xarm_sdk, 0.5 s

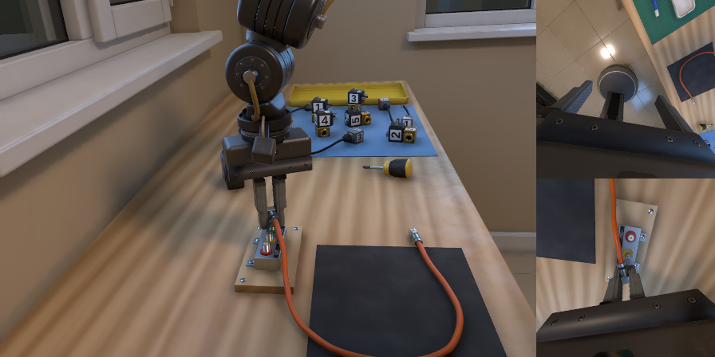R 505 -545 52, 0 0 -100, 91 -41 0, 12. L 458 -5 306, 0 0 -100, 0 -100 0, 110. Camera 843 -66 370, -53 -75 -40, -80 60 -6
right.set_servo_cartesian([504.7, -544.6, 52.1, -180.0, 0.2, 65.9])
right.set_gripper_position(91)
left.set_servo_cartesian([457.6, -4.6, 305.5, -180.0, 0.0, 0.0])
left.set_gripper_position(850)

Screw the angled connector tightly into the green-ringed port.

right.set_servo_cartesian([503.9, -543.8, 52.8, -180.0, 0.2, 28.7])
right.set_gripper_position(0)
left.set_servo_cartesian([457.2, -4.5, 305.8, -180.0, 0.0, 0.0])
